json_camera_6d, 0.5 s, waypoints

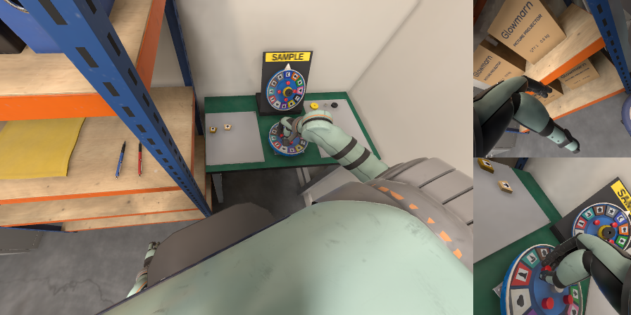R 173 -86 664, -4 44 90, -27 -87 42, 6, tips 13 28 104, 20 45 105, 5 47 105. L -313 404 703, -4 45 89, 42 82 -40, 81, tips 13 10 103, 18 -89 104, 3 -90 105. Base. Camera 903, 4 -45 -89
{"right": {"position": [0.173, -0.086, 0.664], "rotation": [-0.963, 0.223, -0.150, -0.267, -0.867, 0.420], "gripper": 0.006, "thumb": [0.013, 0.028, 0.104], "index": [0.020, 0.045, 0.105], "middle": [0.005, 0.047, 0.105]}, "left": {"position": [-0.313, 0.404, 0.703], "rotation": [0.907, -0.359, 0.222, 0.420, 0.816, -0.396], "gripper": 0.081, "thumb": [0.013, 0.010, 0.103], "index": [0.018, -0.089, 0.104], "middle": [0.003, -0.090, 0.105]}, "base": [0.000, 0.000, 0.000]}

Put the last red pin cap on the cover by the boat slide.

{"right": {"position": [0.173, -0.086, 0.664], "rotation": [-0.963, 0.223, -0.150, -0.267, -0.867, 0.420], "gripper": 0.022, "thumb": [0.012, 0.020, 0.104], "index": [0.021, 0.056, 0.105], "middle": [0.005, 0.057, 0.105]}, "left": {"position": [-0.313, 0.404, 0.703], "rotation": [0.907, -0.359, 0.222, 0.420, 0.816, -0.396], "gripper": 0.081, "thumb": [0.013, 0.010, 0.103], "index": [0.018, -0.089, 0.104], "middle": [0.003, -0.089, 0.105]}, "base": [0.000, 0.000, 0.000]}
